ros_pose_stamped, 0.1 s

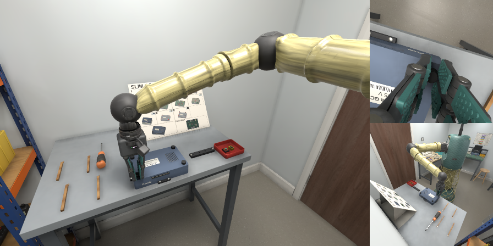R 736 -132 66, 0 0 -100, 42 91 0, 13. Base. Camera 329 110 472, 57 -70 -44, -77 -63 1
pose: {position: {x: 0.7358, y: -0.1325, z: 0.0661}, orientation: {x: -0.218, y: -0.976, z: 0.001, w: 0.000}}
gripper: {position: 0.0126}
base: {forward: 0.0000, left: 0.0000, turn_left: 0.000}

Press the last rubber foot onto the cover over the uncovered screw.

pose: {position: {x: 0.7361, y: -0.1328, z: 0.0645}, orientation: {x: -0.218, y: -0.976, z: 0.001, w: 0.000}}
gripper: {position: 0.0000}
